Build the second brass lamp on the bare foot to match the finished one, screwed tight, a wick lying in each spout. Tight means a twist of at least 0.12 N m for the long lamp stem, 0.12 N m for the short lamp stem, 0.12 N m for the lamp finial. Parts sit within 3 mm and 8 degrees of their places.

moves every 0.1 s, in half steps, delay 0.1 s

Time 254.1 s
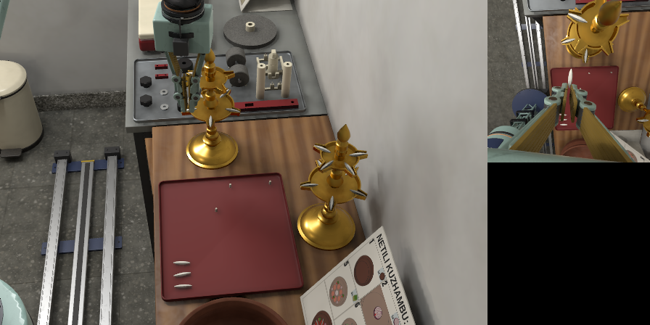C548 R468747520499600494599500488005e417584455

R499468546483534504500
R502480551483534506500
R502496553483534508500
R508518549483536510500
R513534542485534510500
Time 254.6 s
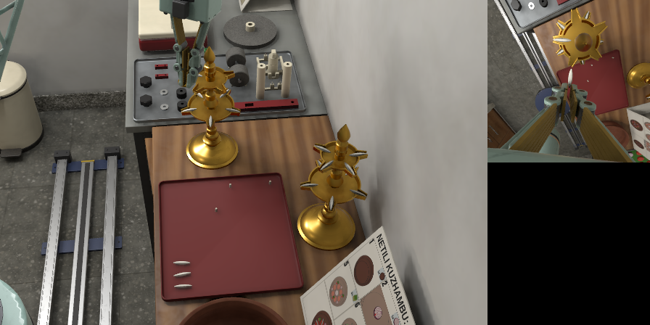C548 R468740532491598480590500457005e421592467

R516540532489526509500
R516536522495518506500
R509522511
R502508504502502502500
hold
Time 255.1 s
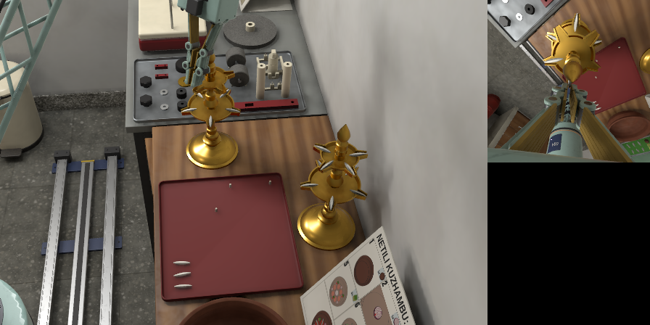C548 R472747540480594474579500439005e430606479

hold
R502510498500500498500
R502520498
R500522500
R500514500
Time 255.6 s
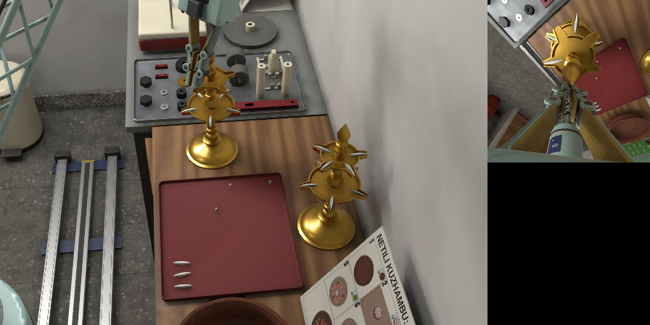C548 R472749540480595474579500439005e431607479

hold
hold
R500500500
hold
hold
R500500500500500500506
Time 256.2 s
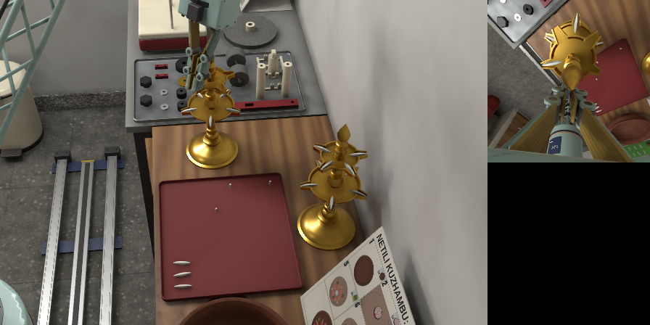C548 R472751540480595474579500439005e431608480

hold
hold
hold
hold
hold
R500482498502502500500
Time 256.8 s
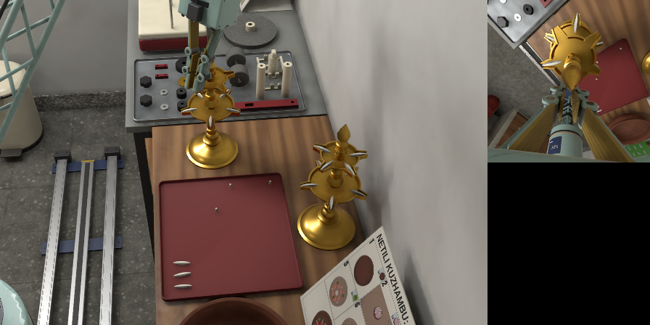C548 R472751540480595474579500439012e431608480

R499464494504504498500
R499460478507506495500
R500474462511510491500
R500498444514516487500
R500518430516520484500
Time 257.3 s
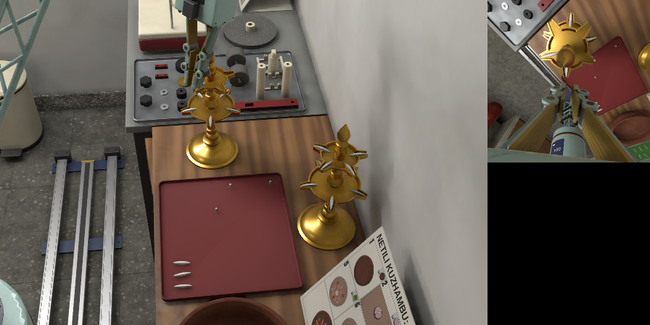C548 R472745534484597482575500434012e428599472

R498538425518520482500
R499548423518522480500
R499556421516522482500
R499560423510522485504
R499562421505524491500
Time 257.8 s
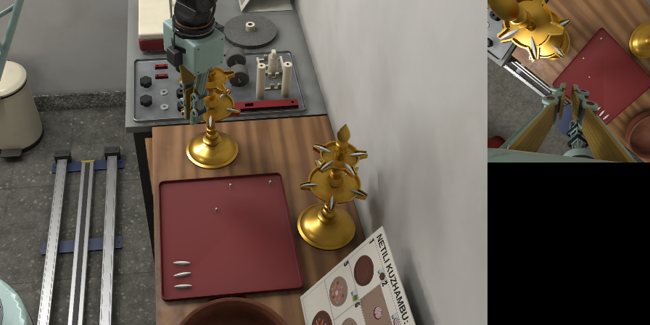C548 R471755516496600498562501422012e423586455

R499562423500524496500
R499562419498524498500
R499564421496524500500
R497566419496524500500
R497566421498524500500
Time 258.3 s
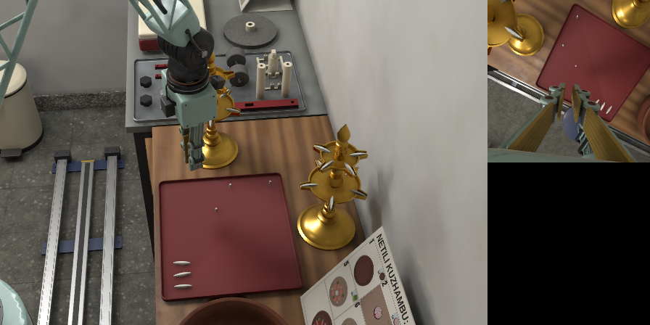C548 R471774493500600501541501409016e429587450

R497566419498524500500
R499564419498524500500
R499566421498524500500
R499566421498524500500
R497568423496524500500
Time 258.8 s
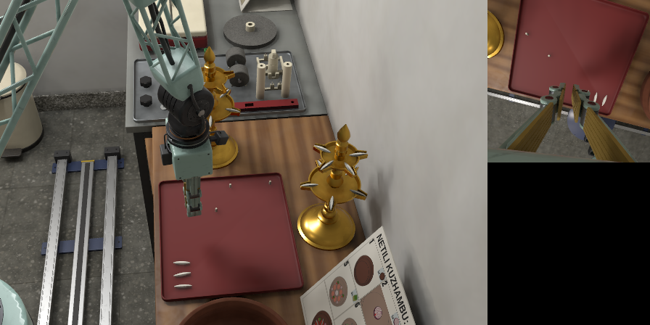C548 R471792472500600501520501402016e443594449

R498568429496522500500
R498566443498520500500
R497560455498518500500
R499548474500512500500
R498536486500506500500
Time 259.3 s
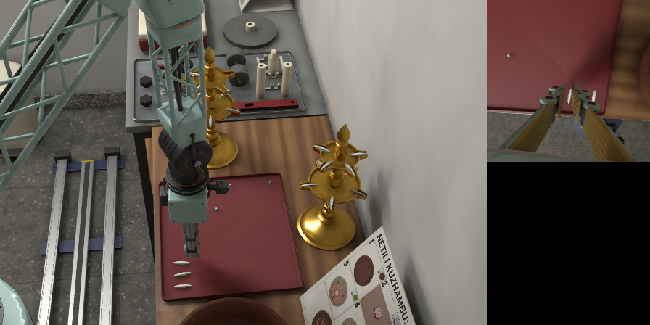C548 R470809456500600500501500400016e460606449

R499520494
hold
hold
hold
hold
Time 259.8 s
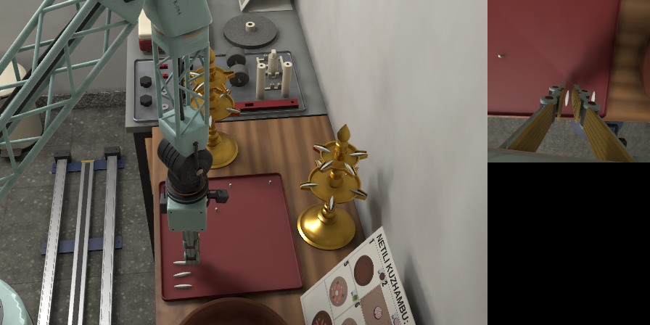C548 R470813455500600500499500400016e464611450

R500522500
R500540500500502500500
R500536500
R500516500
hold
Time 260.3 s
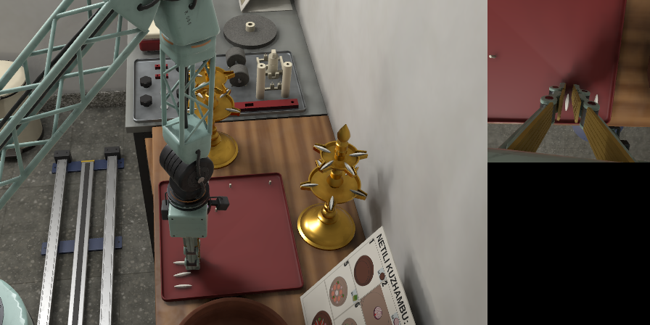C548 R470819455500600500498500400016e468616453

hold
hold
R498502500500500500491
hold
hold
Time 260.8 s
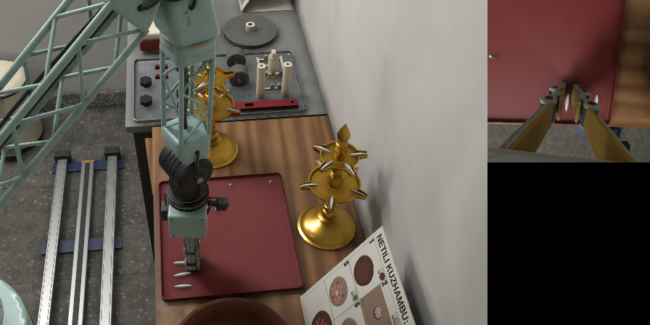C548 R470819455500600500498500400015e468617453

hold
hold
hold
R500480502500498500500
R499458510500496500500
R492440533500488500500
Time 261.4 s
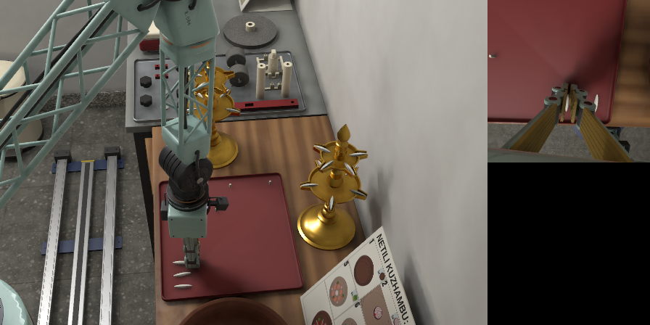C548 R470818455500600500499500400005e467616453

R487436559500478500500
R483436579500470500500
R480438586500468500500
R479442594500468502500
R479444596500470502500
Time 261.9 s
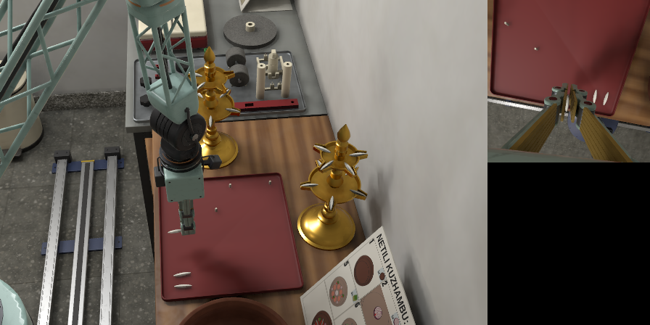C548 R467802470501600500519500402005e449601456

R479446596502470502500
R479448596502468502500
R477446596502468502500
R479446598504468500500
R479446596504470500500
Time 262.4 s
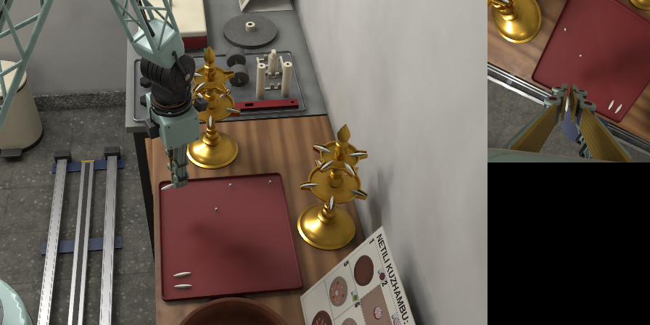C548 R461787496501600498546498411005e431594462

R479446594504470502500
R479446596502468502500
R479446596502468502500
R479446598504470502500
R481448596504470502500
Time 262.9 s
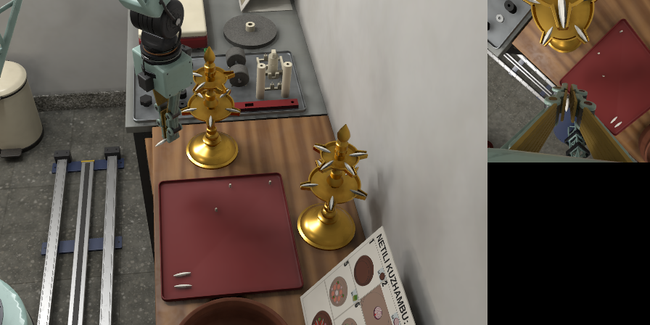C548 R455772521501600499569498428005e418590466

R485446597502468502500
R489446597502468502500
R497446598504470502500
R503446595504470500500
R520446593506468499500
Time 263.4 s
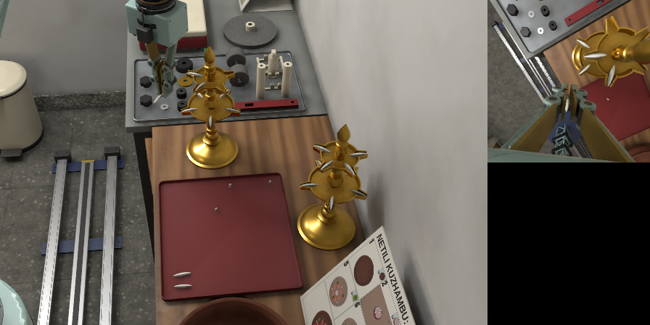C548 R452757546500600499587499450005e411591471

R532450588510470497500
R550458572519472496500
R566466558527474493500
R580474539533474494500
R586484526535474494500
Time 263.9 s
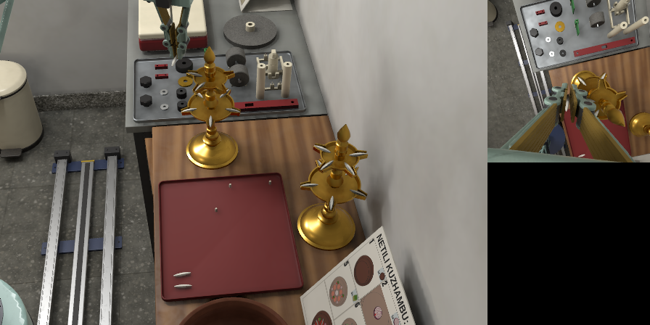C548 R461744567502600509597500475005e413594474

R583502512533476496500
R570514500529480495500
R548524487523486497500
R524526481514492498500
R512518485
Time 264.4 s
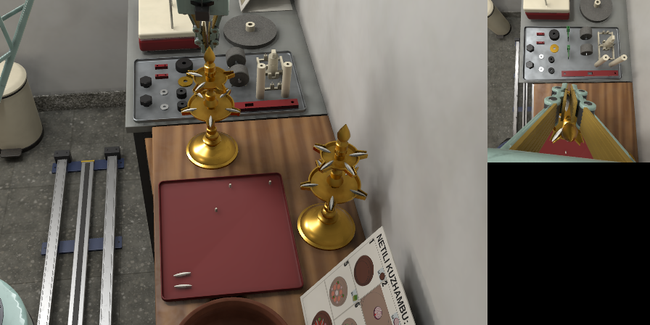C548 R480745569501595532600501496005e424593466

R504508496504500498500
hold
hold
R500510500
R500520500
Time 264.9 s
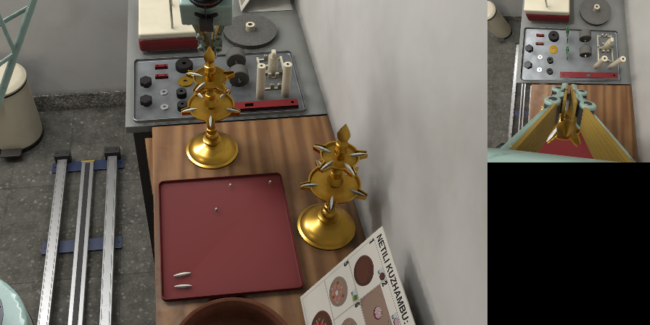C548 R481747567501593536600500497005e425593465

R500520500
R500512500
R500504498
hold
hold
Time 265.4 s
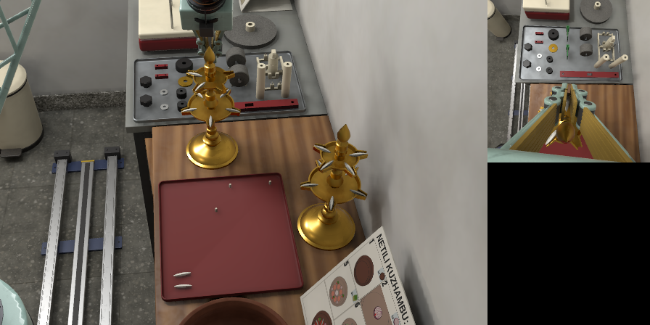C548 R481751567501593536600500497005e426594466

R500500500
R500500500500500500506
hold
hold
hold
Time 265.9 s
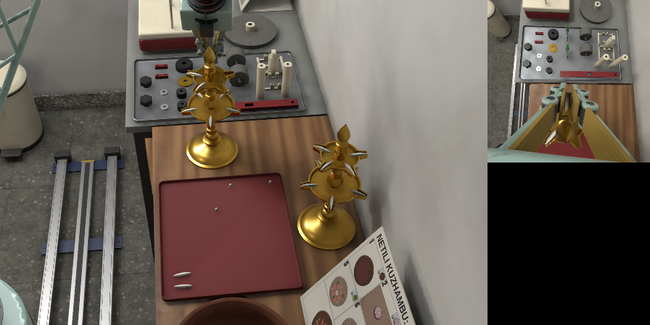C548 R481751567501593536600500497012e426594466

hold
hold
R500480500498502500500
R498458500494504501500
R494434499486510502500
R492426497476514501500
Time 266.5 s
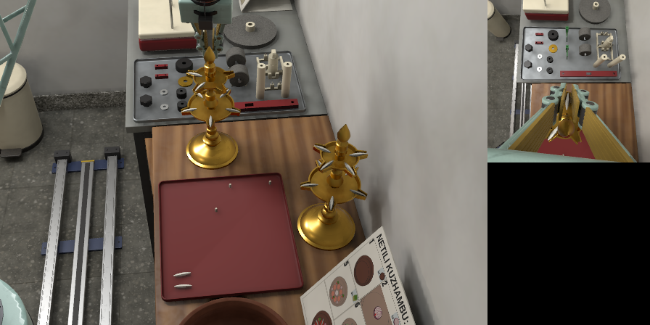C548 R481747567502594535600500495012e425593465

R485420492470518503500
R476418485470520503500
R464440478471518505500
R451468472473516505500
R444504463477518505500
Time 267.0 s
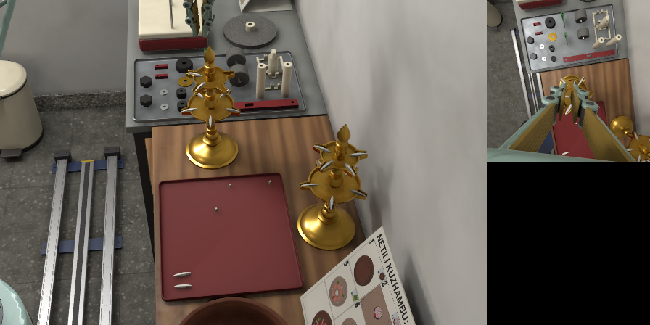C548 R474726563502599510598500478012e416589465

R441528453483520504500
R449548436490520503500
R462556423494522503500
R477560415498524504500
R490560412500524502504
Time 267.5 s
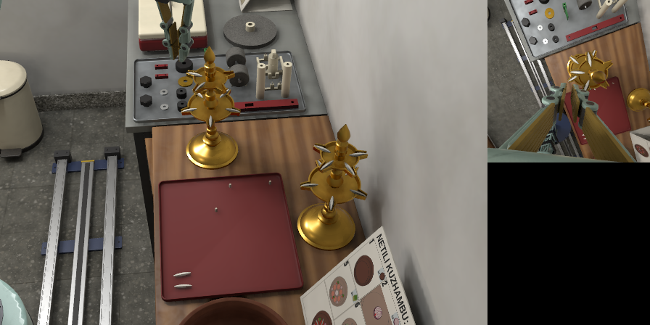C548 R461736547501600501592499460012e411586463

R496560411498522502500
R500558411498522502500
R506562414498524502500
R508562412498524502500
R510560413498522500500
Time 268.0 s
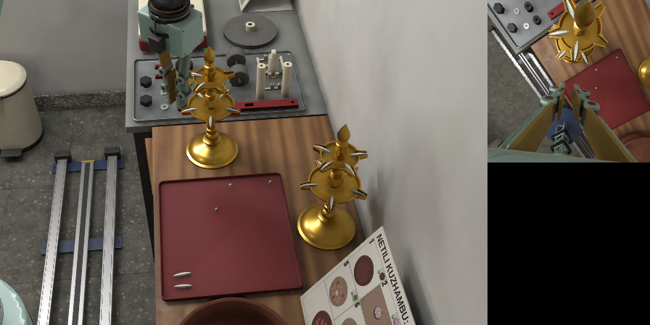C548 R461753524500600501581501441016e414583456

R510558413498522500500
R510558413496524500500
R512560413496524500500
R510562413496524500500
R510560411498522500500
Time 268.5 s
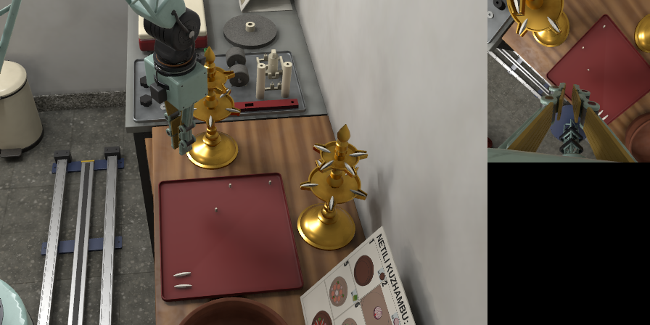C548 R464767503500600501568501426016e422584452

R512558413498522500500
R510560413498524500500
R510560413496524498500
R510560413496524498500
R510560413496522500500
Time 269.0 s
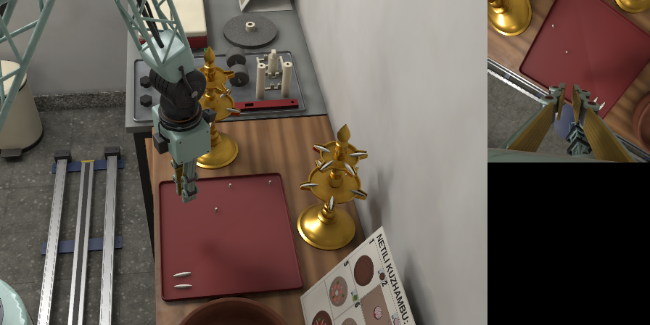C548 R467785477500600501548501412016e436589449

R512562415498522500500
R512564417498524498500
R511566419498524498500
R508564432498520500500
R504560446498516500500
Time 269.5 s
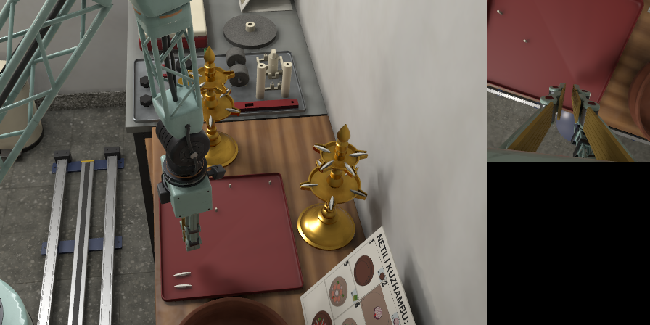C548 R470802455500600501528501404016e454600445

R502552466498512500500
R500544480500508500500
R499526492
R498510498
hold
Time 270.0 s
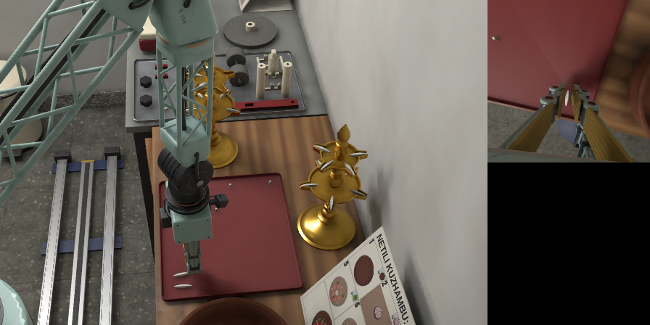C548 R471813448500600500520500402016e467610445

hold
R500520502
R500538502
R502536502
R500518500
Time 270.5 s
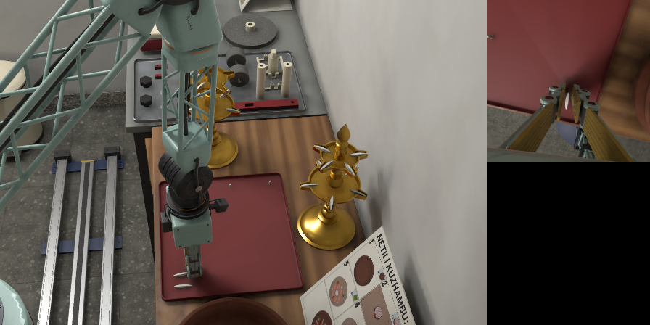C548 R471817448500600500520500402016e470614448

hold
hold
hold
R500500500500500500491
hold
hold
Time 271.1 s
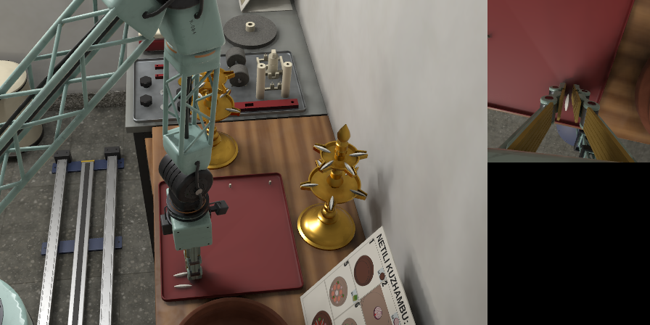C548 R471819448500600500520500402016e471617449

hold
hold
hold
R500482502
R501460506500504500500
R505438523500512500500
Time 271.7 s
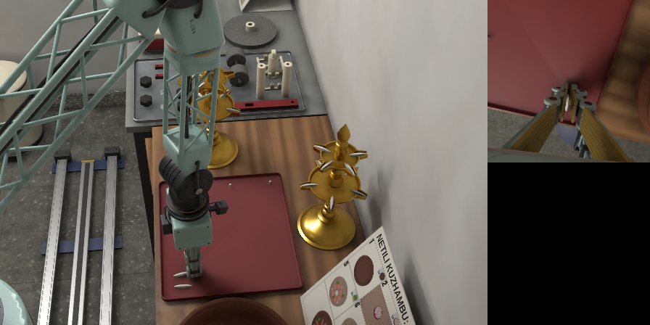C548 R471819448500600500520500402005e470615448

R511430542500520500500
R515426560500524502500
R518426569500526502500
R520428575500528500500
R520430575500528500500
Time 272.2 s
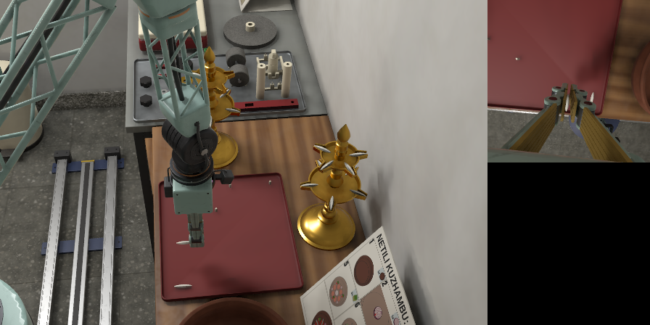C548 R473802458500600500505500400005e454600446

R519430577500528500500
R519432577502528502500
R519430577502528500500
R521432577502526500500
R519430579502526500500
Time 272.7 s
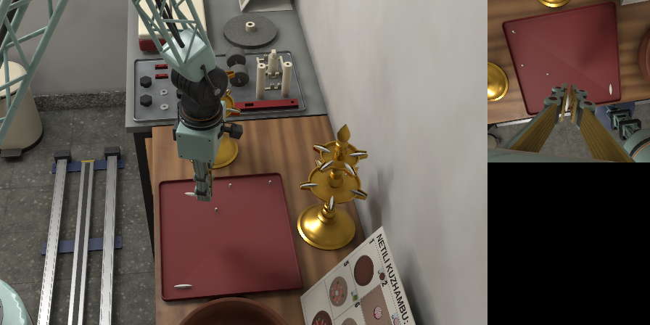C548 R478783478500600499479499402005e439590447

R519432577502528500500
R521432577502528500500
R521432577502528500500
R521432577502528500500
R519432577502528500500
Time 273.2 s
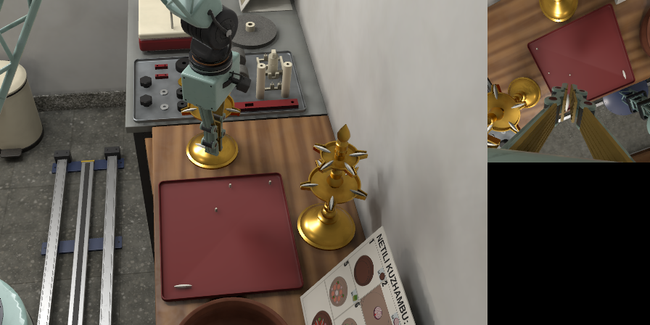C548 R484762500500600499453499412005e430586448

R519434577498526496500
R522436575495526489500
R520442575490526485500
R522450575484524482500
R520470575482522482500
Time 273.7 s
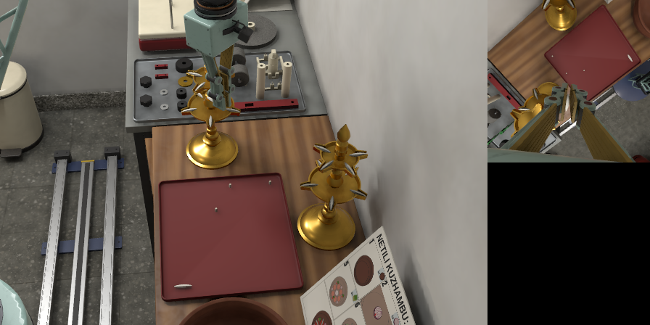C548 R489744519506600494432499426005e424586454

R514490572484520482500
R505516561484518482500
R496534552486516484500
R490540539489512489500
R491532525493508493500
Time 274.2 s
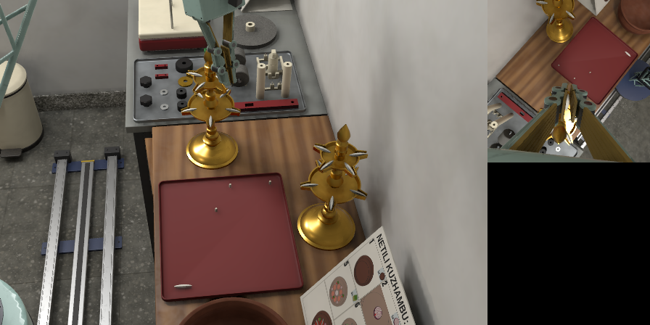C548 R491742535515596478421499439005e423598473

R495518511
R498506504500500498500
hold
hold
R500512500
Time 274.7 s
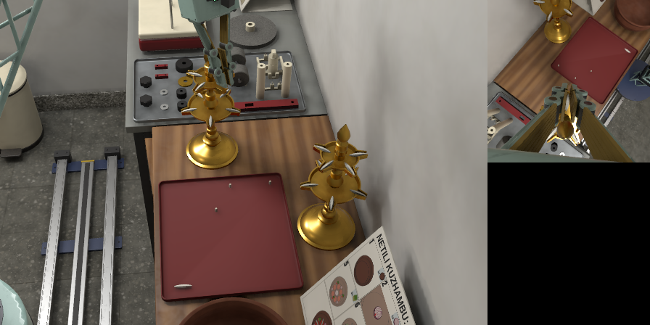C548 R489747540518595473418500443005e423602479

R500520500
R502520500
R502512500
R500504500
hold
